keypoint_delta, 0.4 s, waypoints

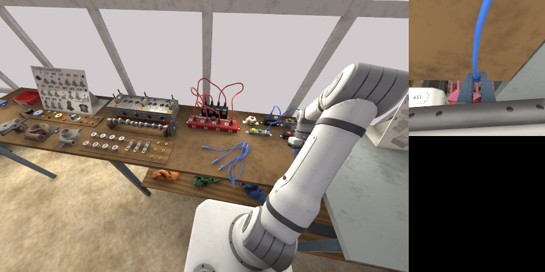R 474 609 348, 0 84 -55, 100 1 1, 11. Base. Head 10 50. Camera 672, 0 77 64, 100 0 0

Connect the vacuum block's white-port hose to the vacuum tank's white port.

R502391512512537608490538617 B500500500 E500500
